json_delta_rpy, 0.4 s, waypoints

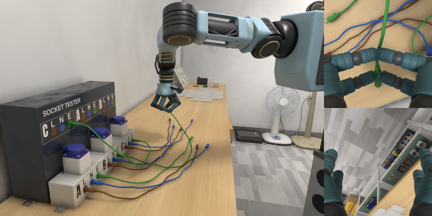R 345 -249 358, 0 0 -100, 0 100 0, 112, tips 19 -66 131, 19 66 131, -19 66 131, -19 -66 131. L 344 458 139, 0 0 -100, -42 91 0, 0, tips 19 5 109, 19 -7 109, -19 -10 108, -19 10 107. Base. Camera -566 738 416, 93 -27 -26, -27 -96 0

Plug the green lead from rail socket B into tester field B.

{"right": {"position": {"x": 0.2, "y": 0.1, "z": 0.0}, "rotation": {"roll": 0.0, "pitch": -0.1, "yaw": 0.0}}, "left": {"position": {"x": 8.2, "y": 126.3, "z": 47.4}, "rotation": {"roll": 0.5, "pitch": -0.4, "yaw": 30.4}, "thumb": {"thumb_x": 0.0, "thumb_y": -8.5, "thumb_z": -6.5}, "index": {"index_x": 0.0, "index_y": 14.1, "index_z": -11.4}, "middle": {"middle_x": 0.0, "middle_y": 12.7, "middle_z": -9.4}, "ring": {"ring_x": 0.0, "ring_y": -11.1, "ring_z": -8.6}}}
